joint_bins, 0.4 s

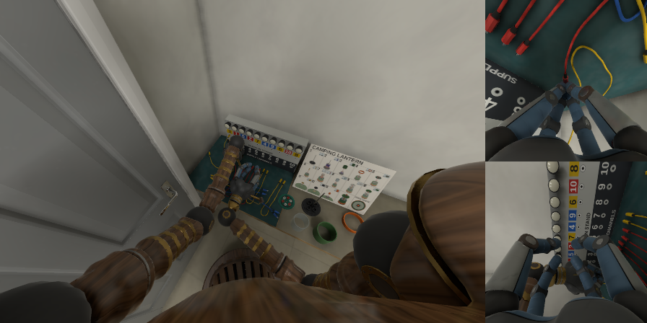R joints -20 -13 -20 104 -94 -76 -47, 560 -153 215, 80 -59 0, 42 57 -71, 36, tips 0 -28 179, 27 0 179, 0 28 179, -28 0 179. L joints -30 29 1 67 -16 -80 0, 771 -61 60, 37 9 -93, -82 51 -27, 0, tips 0 10 182, 9 -1 184, -1 -8 183, -9 1 183. Torso joints 511. Base. Head -10 54. Camera 107 -14 946, 57 -11 -81, -18 -98 0

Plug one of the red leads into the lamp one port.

128 128 128 128 128 128 128 47 128 128 128 128 128 128 128 128 128 128 128 128 127 114 130 170 152 108 103 0 128 128 128 128 128 128 128 128 128 128 128 128 128 128 128 128 128 128
